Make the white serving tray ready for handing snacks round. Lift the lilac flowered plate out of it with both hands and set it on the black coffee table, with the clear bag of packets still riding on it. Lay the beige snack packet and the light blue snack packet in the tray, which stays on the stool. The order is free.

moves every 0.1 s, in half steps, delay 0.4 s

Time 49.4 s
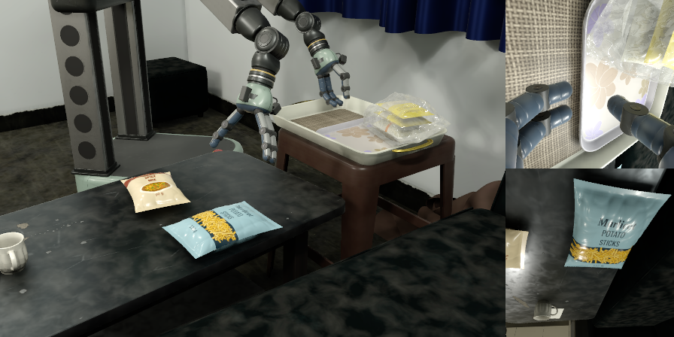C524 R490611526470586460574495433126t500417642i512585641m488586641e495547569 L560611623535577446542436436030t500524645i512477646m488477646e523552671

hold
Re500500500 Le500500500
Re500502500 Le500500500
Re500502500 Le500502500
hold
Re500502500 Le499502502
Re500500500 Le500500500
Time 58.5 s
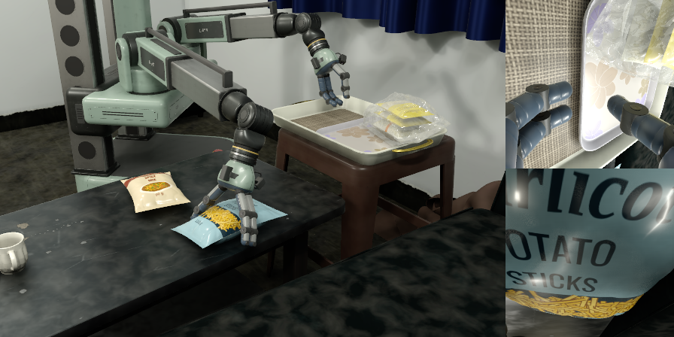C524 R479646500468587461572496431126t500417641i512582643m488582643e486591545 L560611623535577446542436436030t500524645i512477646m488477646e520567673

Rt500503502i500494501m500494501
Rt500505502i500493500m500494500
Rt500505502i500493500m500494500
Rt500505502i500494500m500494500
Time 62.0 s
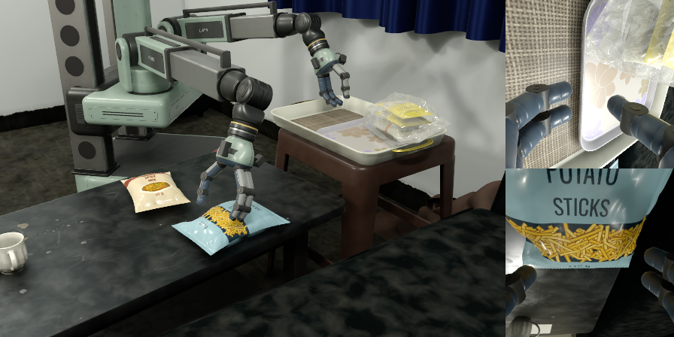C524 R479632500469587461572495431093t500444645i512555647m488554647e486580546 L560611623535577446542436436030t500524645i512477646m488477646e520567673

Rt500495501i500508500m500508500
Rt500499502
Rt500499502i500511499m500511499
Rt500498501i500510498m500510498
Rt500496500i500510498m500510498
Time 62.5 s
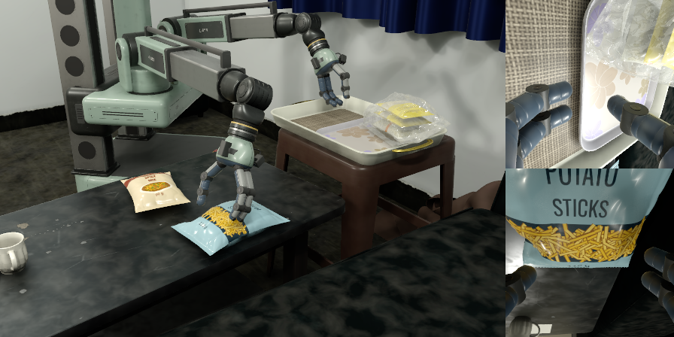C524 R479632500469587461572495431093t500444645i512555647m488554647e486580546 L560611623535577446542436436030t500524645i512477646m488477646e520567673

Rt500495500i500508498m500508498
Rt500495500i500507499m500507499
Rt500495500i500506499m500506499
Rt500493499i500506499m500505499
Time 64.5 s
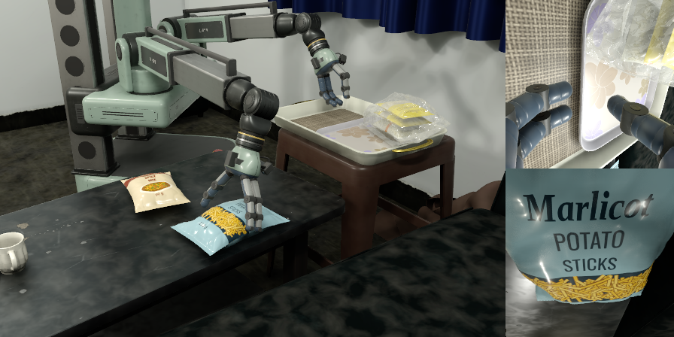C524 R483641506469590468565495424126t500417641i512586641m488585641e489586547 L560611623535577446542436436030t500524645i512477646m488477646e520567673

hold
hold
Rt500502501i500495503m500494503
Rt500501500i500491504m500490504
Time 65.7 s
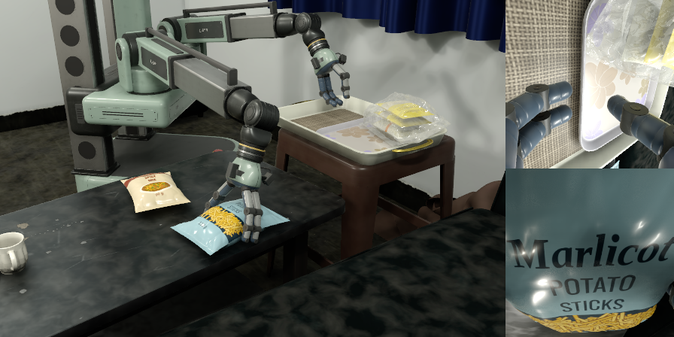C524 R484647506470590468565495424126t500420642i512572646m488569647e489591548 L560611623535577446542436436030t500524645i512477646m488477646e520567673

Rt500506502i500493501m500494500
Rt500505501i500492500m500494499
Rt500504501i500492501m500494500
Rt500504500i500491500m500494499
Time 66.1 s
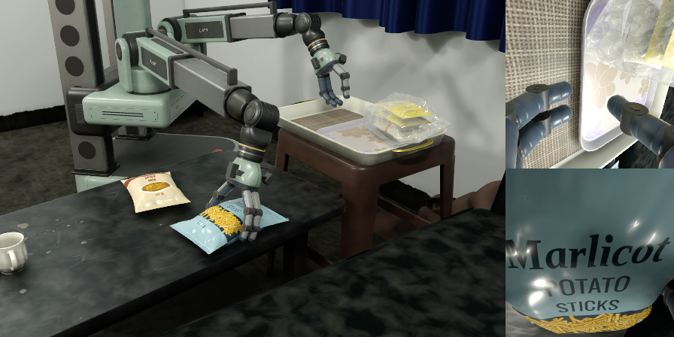C524 R484647506470590468565495424123t500424644i512565647m488562648e489591548 L560611623535577446542436436030t500524645i512477646m488477646e520567673

Rt500505500i500490500m500494499
Rt500506501i500489501
Rt500509502i500489500m500497500
Rt500512502i500488500
Rt500514503
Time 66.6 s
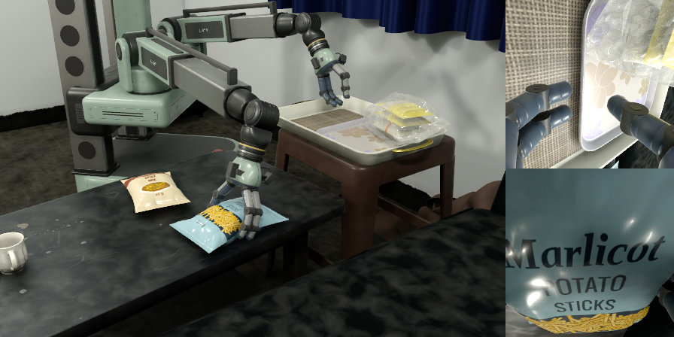C524 R484647506470590468565495424110t500429645i512558647m488554647e489590548 L560611623535577446542436436030t500524645i512477646m488477646e520567673

Rt500515502i500491499
Rt500516502
Ri500497499
Rt500513500i500502500
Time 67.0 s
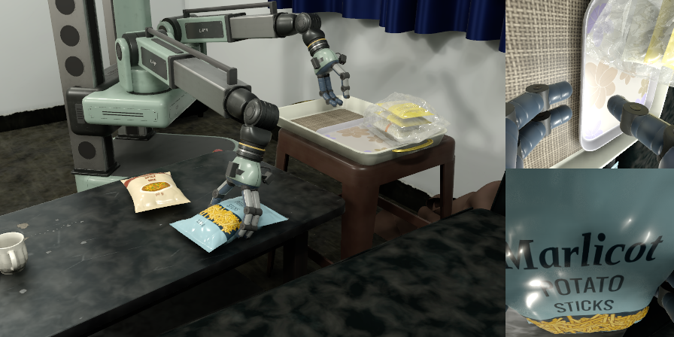C524 R484646507470590468565495424098t500436646i512550647m488552646e489590548 L560611623535577446542436436030t500524645i512477646m488477646e520567673

Ri500504500
Rt500509498i500503500
Ri500502501
Rt500505497
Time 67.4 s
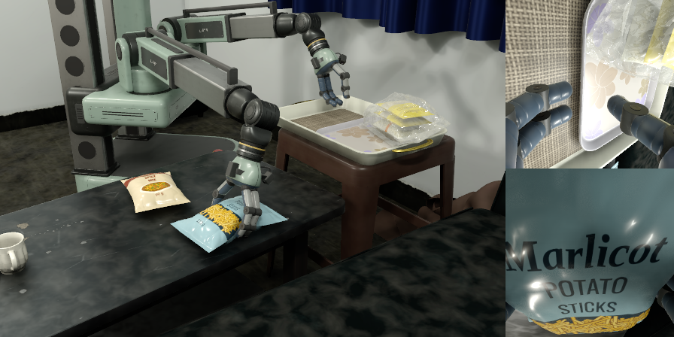C524 R483646507469590469565496424087t500445647i512546646m488552646e489590547 L560611623535577446542436436030t500524645i512477646m488477646e520567673

Rt500502498
R500498500t500498500i500499501
R500484500t500497501i500498501
R500464500t500498502i500497501
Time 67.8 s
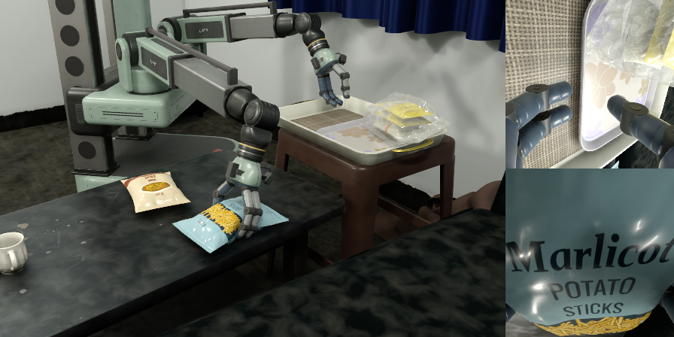C524 R483647507470590468565495424084t500451645i512552646m488553646e489590547 L560611623535577446542436436030t500524645i512477646m488477646e520567673

R500440500i500497500
R500424500i500499500
R500438500
R500462500
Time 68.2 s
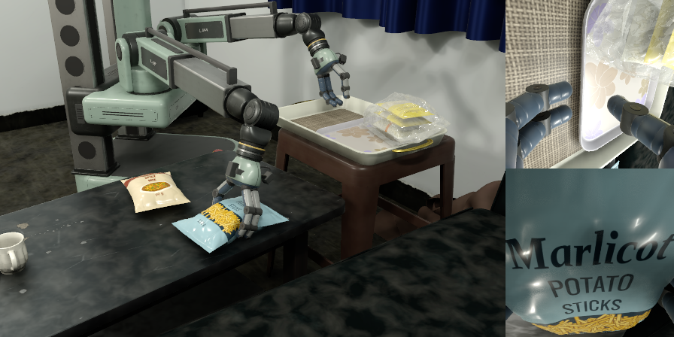C524 R483646507470590468565495424088t500447644i512552647m488553646e489590548 L560611623535577446542436436030t500524645i512477646m488477646e520567673

hold
hold
hold
R485496493500496500500
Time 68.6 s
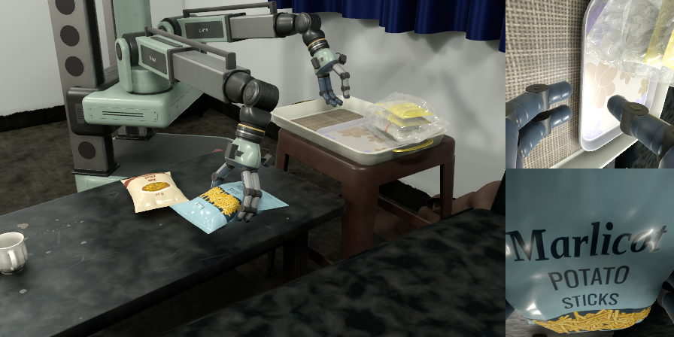C524 R483635506470590468565495424089t500446645i512552647m488553646e489581548 L560611623535577446542436436030t500524645i512477646m488477646e520567673

R467496484500494500500
R442496471500490500500
R424496462500486500500
R408496453500482500500
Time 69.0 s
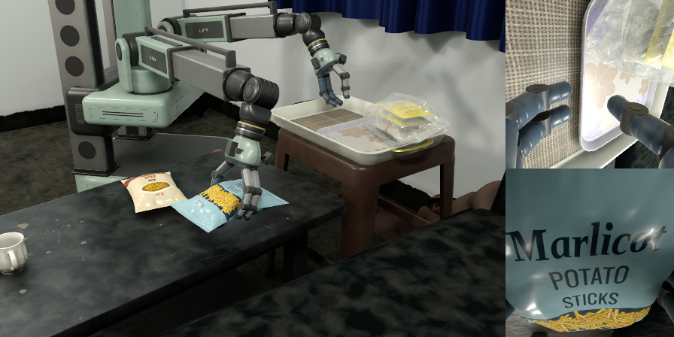C524 R483634506470590468565495424089t500446645i512552647m488553646e489580547 L560611623535577446542436436030t500524645i512477646m488477646e520567673

R396494445500478500500
R389494440500476500500
R385494439498476499500
R385498439497478501500
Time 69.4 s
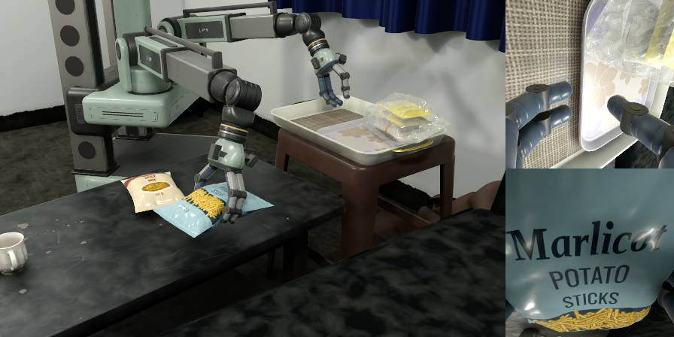C524 R473634501472590467570495429089t500446645i512552647m488553646e481580545 L560611623535577446542436436030t500524645i512477646m488477646e520567673

R390506443497480501500
R419530458500484500500
R449552476500490500500
R478560491
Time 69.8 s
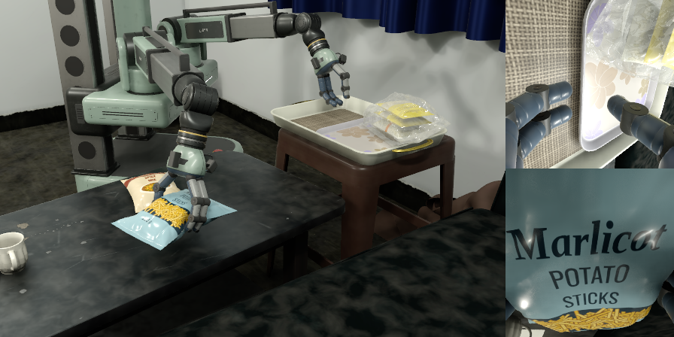C524 R454634491477590463579495439089t500446645i512552647m488553646e463579538 L560611623535577446542436436030t500524645i512477646m488477646e520567673

R490552497 L501498503
R498530499
hold
R501500503
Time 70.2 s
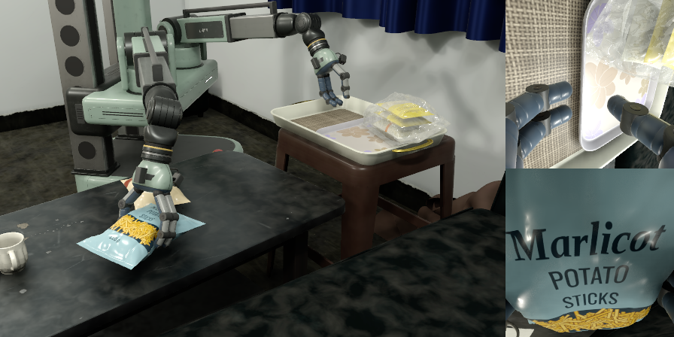C524 R441640483481590461584495446089t500446645i512552647m488553646e448584532 L560611623535577446542436436030t500524645i512477646m488477646e520567673

hold
hold
hold
hold
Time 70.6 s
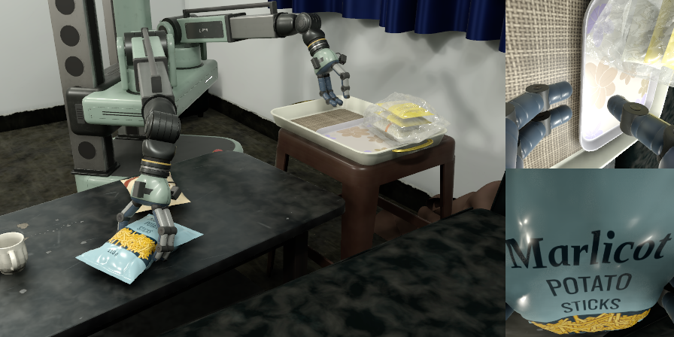C524 R440646483480590461584495446089t500446645i512552647m488553646e446590532 L560611623535577446542436436030t500524645i512477646m488477646e520567674

Rt500502503i500506501m500503502 L500498500
Rt500500502i500508500m500507500
Rt500499502i500508500m500507500
Rt500497501i500508499m500508499
Rt500498501i500507499m500506500
Rt500498501i500506499m500505500
Rt500498501i500505500m500505500
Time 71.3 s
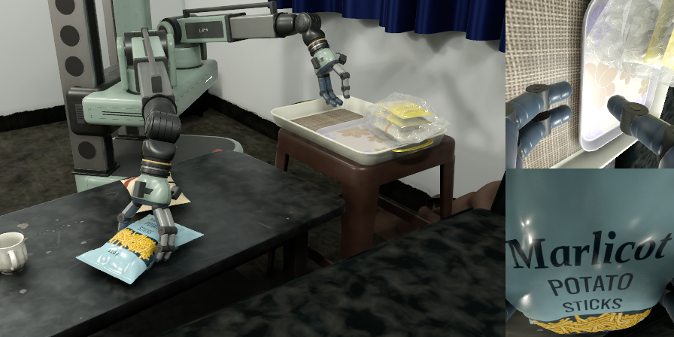C524 R440646483480590461584495446095t500445647i512557648m488557647e446590532 L560611623535577446542436436030t500524645i512477646m488477646e520567673

Rt500497501i500504500m500505500
Rt500495500i500504500m500505500
Rt500492498i500505499m500505499
Rt500488496i500505499m500506499
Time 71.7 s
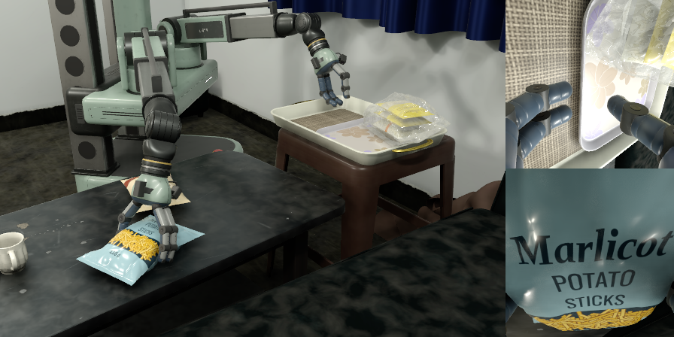C524 R440646483480590461584495446107t500442648i512566646m488565647e447590532 L560611623535577446542436436030t500524645i512477646m488477646e520567673

Rt500486495i500505499m500506499
Rt500490497i500505499m500506499
Ri500504499m500503499
Rt500496499
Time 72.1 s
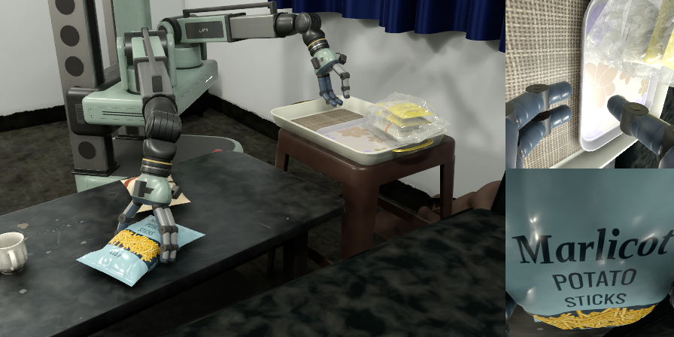C524 R440646483480590461584495446118t500437648i512572646m488572646e447590532 L560611623535577446542436436030t500524645i512477646m488477646e520567673

R500494500t500504501i500490502m500489502
R500478500t500516502i500483502m500483502
R500458500
R500432500i500488500m500488500
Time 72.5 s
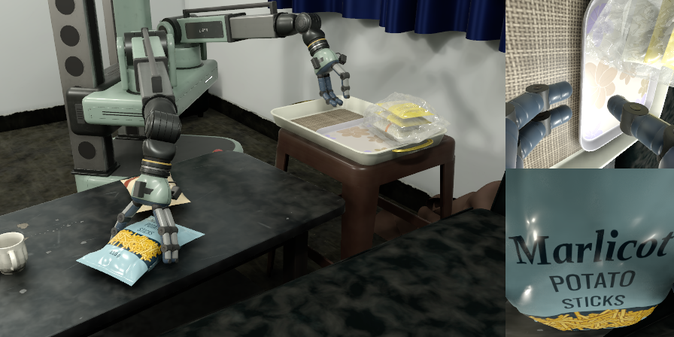C524 R440646483480590461584495446126t500423644i512578645m488579645e447590532 L560611623535577446542436436030t500524645i512477646m488477646e520567673

R500414500t500506500i500489500m500489500
R500392500t500504500i500488500m500489500
R501378503500498500500t500504500i500488500m500489500
R507372511501494503500t500506500i500488500m500489500
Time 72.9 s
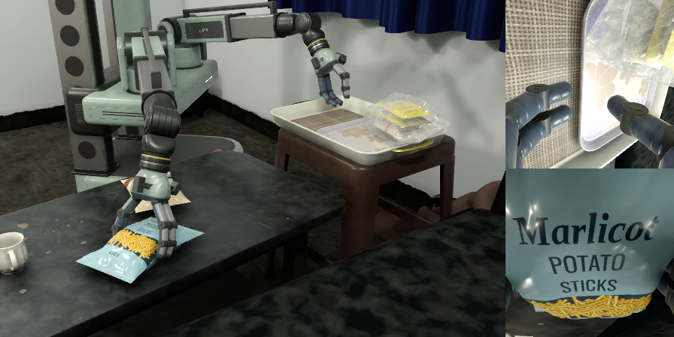C524 R440642483480590461584495446109t500437646i512563647m488563647e446588532 L560611623535577446542436436030t500524645i512477646m488477646e520567673

R515374519501488503500t500508500i500488500m500489500
R532400537505478506500t500509500i500488500m500488500
R546428554506468508500t500509500i500488500m500488500
R555462567507462511500t500509500i500488500m500488500
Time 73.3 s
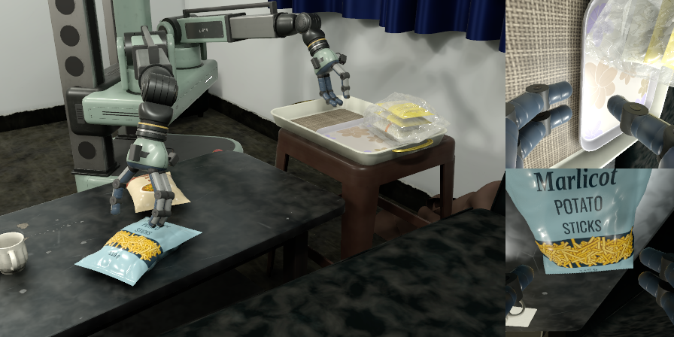C524 R440624483481590461585495447091t500442646i512549647m488550647e446573532 L560611623535577446542436436030t500524645i512477646m488477646e520567673

R557482572507458511500t500509500i500488500m500488500
R557494572507458511500t500509500i500489500m500488500
R558496570508458509500t500511500i500495500m500494500
R558496570508458509500t500512500i500496500m500495500
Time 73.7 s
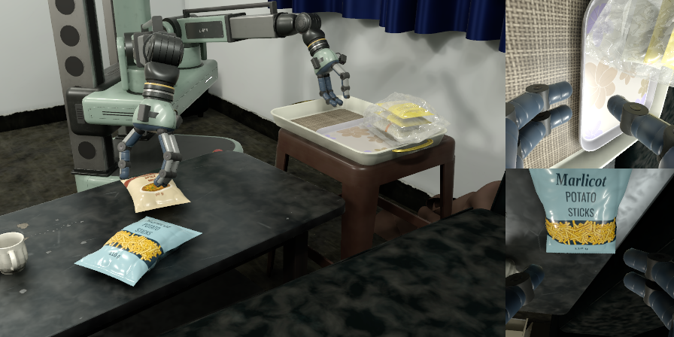C524 R446608490483590460591499460067t500452646i512535647m488536647e449558537 L560611623535577446542436436030t500524645i512477646m488477646e520567673

R558496570508458509500t500512500
R557498572507456511500t500505499i500495499m500495499
R558498570507456511500t500514496i500488497m500488497
R558498570508458509500t500505498i500497499m500497499
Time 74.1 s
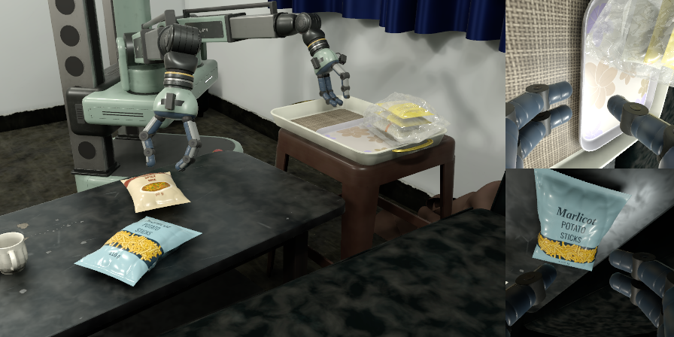C524 R456607502488591461598506484044t500464646i512525647m488525647e455556548 L560611623535577446542436436030t500524645i512477646m488477646e520567673

R560496571508458509500t500512497i500494498m500494498
R560496571508458509500t500498502i500507502m500506502
R560498571507458511500
R558498570507458511500i500506502
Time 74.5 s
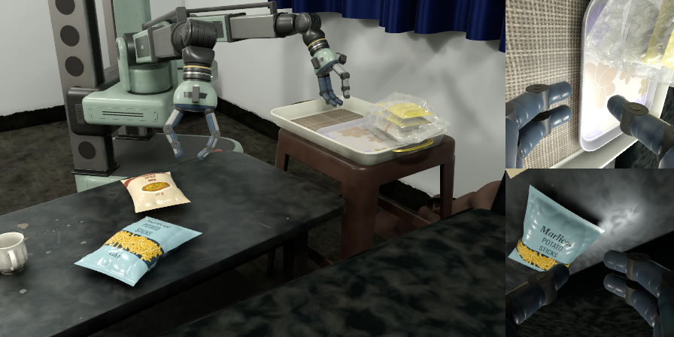C524 R466607514492592462599513511024t500476644i512517645m488517645e461556559 L560611623535577446542436436030t500524645i512477646m488477646e520567673

R558498570507458511500m500503500
R558496570508458509500
R560496571508458509500
R558496570508458509500
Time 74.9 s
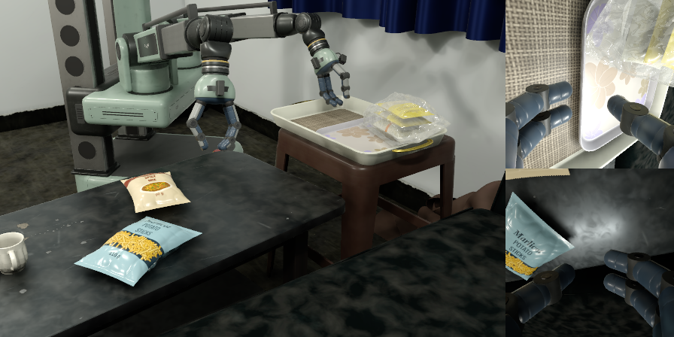C524 R477607527496593464592517536027t500477645i512522647m488521647e467555569 L560611623535577446542436436030t500524645i512477646m488477646e520567673

R558498570506456508500
R558498570506456508500
R556498570504456508500
R556498568504456508500
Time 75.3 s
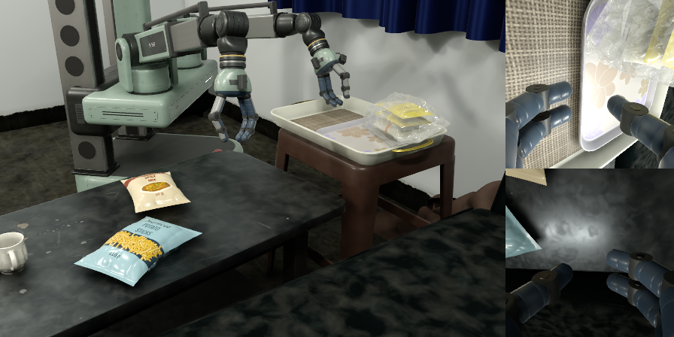C524 R487607539500595468579520558029t500476646i512522647m488523646e474555578 L560611623535577446542436436030t500524645i512477646m488477646e520567673

R556498568504456508500
R558498568504456508500
R558496568502458507500
R556496568502458507500
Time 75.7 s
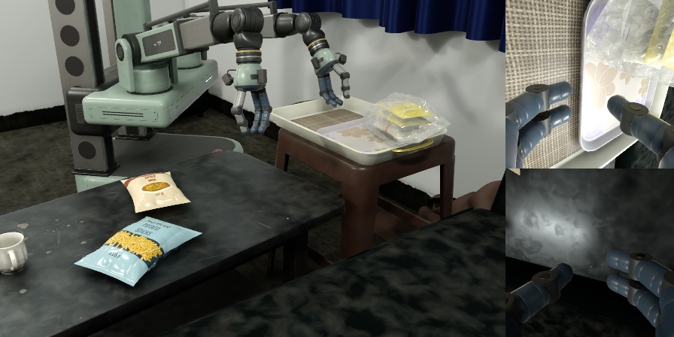C524 R497607551503596471559522578029t500476646i512522647m488523646e480554587 L560611623535577446542436436030t500524645i512477646m488477646e520567673

R556496568502458507500
R556498568504456508500
R558498568504456508500
R557498566504456508500
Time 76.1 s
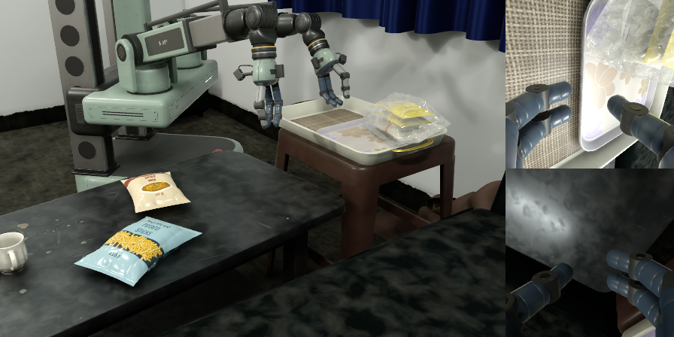C524 R508607563506596474536523591029t500476646i512522647m488523646e487554595 L560611623535577446542436436030t500524645i512477646m488477646e520567673

R557498566502456507500
R556498568502456507500
R558498568504456508500
R558498568504456508500
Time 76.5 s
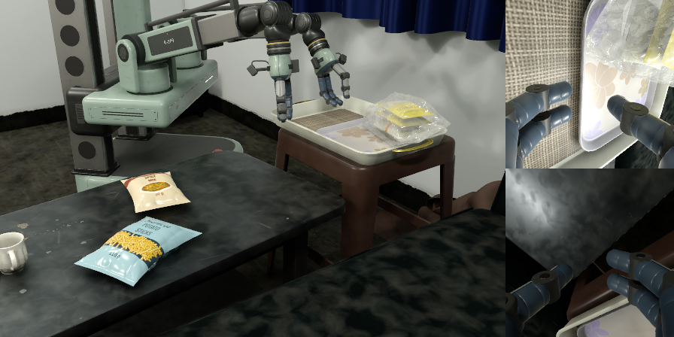C524 R518607574507597477510522597029t500476646i512522647m488523646e494554603 L560611623535577446542436436030t500524645i512477646m488477646e520567673

R556498568504458508500
R556498568503458505500
R555498565503458505500
R552500560503460505500
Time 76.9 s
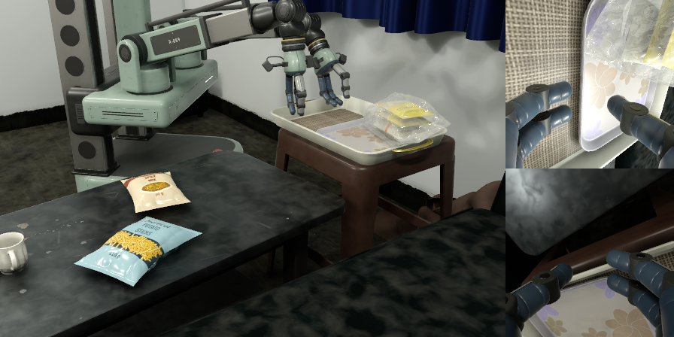C524 R528607586508598481483520596029t500476646i512522647m488523646e502553611 L560611623535577446542436436030t500524645i512477646m488477646e520567673

R544504553503466505500
R530520537503478505500
R517532520501488503500
R506530506
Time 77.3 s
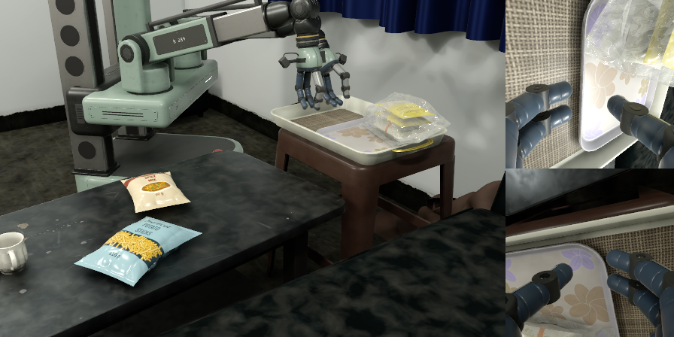C524 R538607598509598485458518589029t500476646i512522647m488523646e510553618 L560611623535577446542436436030t500524645i512477646m488477646e520567673

hold
hold
hold
R508508500 L502508494496500499500
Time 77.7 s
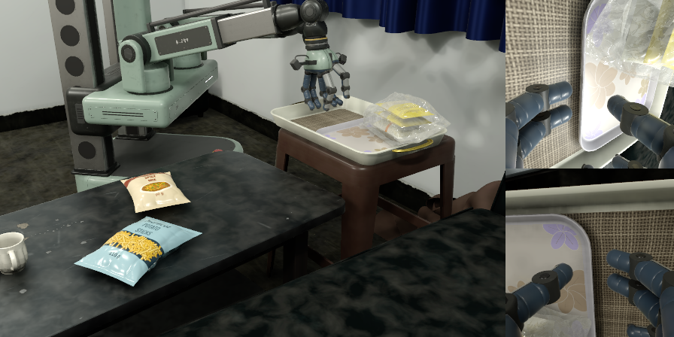C524 R543611604508599487446515583029t500476646i512522647m488523646e516555622 L560611623535577446542436436030t500524645i512477646m488477646e520567673

R516518501 L504518487493500496500
R527530502500502500500 L505528478488500492500
R529538501 L506532473486502491500
R525542499500502500500 L505534470484502491500
R516544501 L507534471486502491500
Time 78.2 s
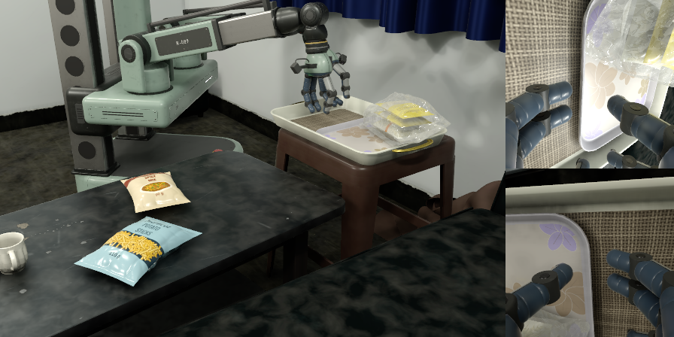C524 R543612604509599487446515583029t500476646i512522647m488523646e516557623 L560611623535576446542435436030t500524645i512477646m488477646e520568673

R508540500 L505528476488502492500
R504532501 L503522482490502493500
R500520500 L501514490
hold
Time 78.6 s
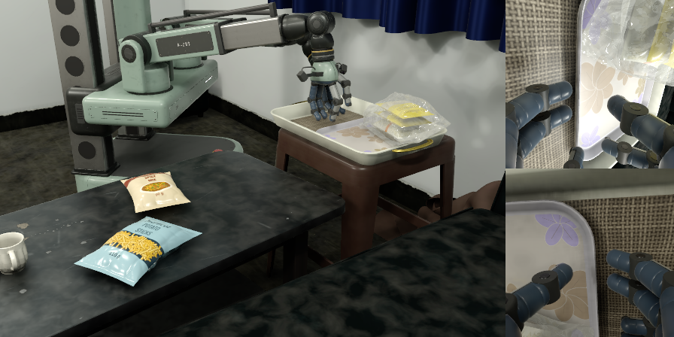C524 R548618604508599487447515583029t500476646i512522647m488523646e521562622 L561617619538570440538429441030t500524645i512477646m488477646e520575673

hold
L500498500
hold
Rt500505500i500494500m500495500
